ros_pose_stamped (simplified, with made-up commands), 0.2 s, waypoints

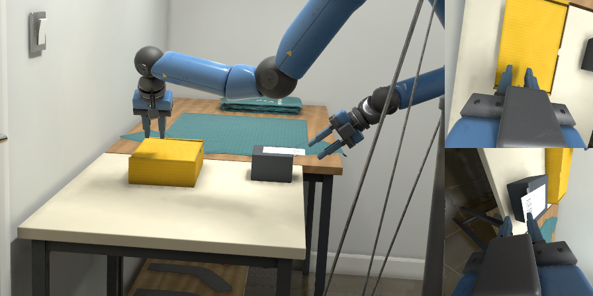R 275 -116 86, 72 27 -64, 60 22 77, 33. L 634 143 130, 18 -46 -87, -93 -38 0, 28. Base. Camera -327 1783 510, 41 -89 -21, -90 -43 4
right_pose: {position: {x: 0.2750, y: -0.1165, z: 0.0857}, orientation: {x: 0.517, y: 0.743, z: 0.349, w: 0.240}}
right_gripper: {position: 0.0332}
left_pose: {position: {x: 0.6335, y: 0.1429, z: 0.1299}, orientation: {x: 0.802, y: -0.539, z: 0.211, w: 0.145}}
left_gripper: {position: 0.0283}
base: {forward: 0.0000, left: 0.0000, turn_left: 0.000}

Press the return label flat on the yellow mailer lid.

right_pose: {position: {x: 0.2836, y: -0.1132, z: 0.0845}, orientation: {x: 0.517, y: 0.744, z: 0.349, w: 0.240}}
left_pose: {position: {x: 0.6336, y: 0.1426, z: 0.1297}, orientation: {x: 0.802, y: -0.539, z: 0.211, w: 0.145}}
